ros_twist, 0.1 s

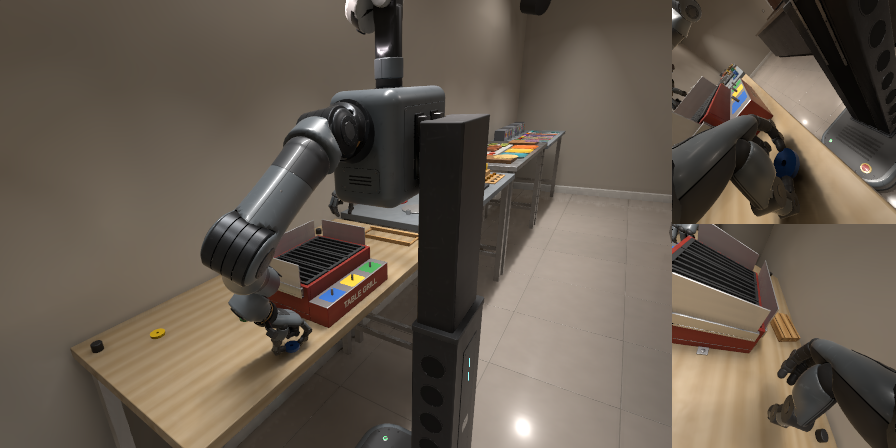R 506 -432 168, 0 0 -100, 58 81 0, 39, tips 16 19 124, 26 74 125, 6 75 125, -13 40 67. L 244 215 9, 11 -4 -99, 18 98 -2, 21, tips 17 -21 108, 26 -71 109, 6 -44 66, -13 -41 58. Base. Camera -381 810 656, 57 -75 -33, -81 -58 -6

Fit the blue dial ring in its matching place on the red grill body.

right_twist: {linear: {x: 0.000, y: 0.000, z: 0.000}, angular: {x: 0.00, y: 0.00, z: 0.00}}
right_gripper: {position: 0.040}
right_thumb: {thumb_x: 0.000, thumb_y: 0.000, thumb_z: 0.000}
right_index: {index_x: 0.000, index_y: 0.000, index_z: 0.000}
right_middle: {middle_x: 0.000, middle_y: 0.000, middle_z: 0.000}
right_ring: {ring_x: 0.000, ring_y: 0.000, ring_z: 0.000}
left_twist: {linear: {x: 0.000, y: 0.000, z: 0.069}, angular: {x: 0.00, y: 0.00, z: 0.00}}
left_gripper: {position: 0.006}
left_thumb: {thumb_x: 0.000, thumb_y: 0.000, thumb_z: 0.000}
left_index: {index_x: 0.000, index_y: 0.000, index_z: 0.000}
left_middle: {middle_x: 0.000, middle_y: 0.000, middle_z: 0.000}
left_ring: {ring_x: 0.000, ring_y: 0.000, ring_z: 0.000}
cmd_vel: {linear: {x: 0.000, y: 0.000}, angular: {z: 0.00}}
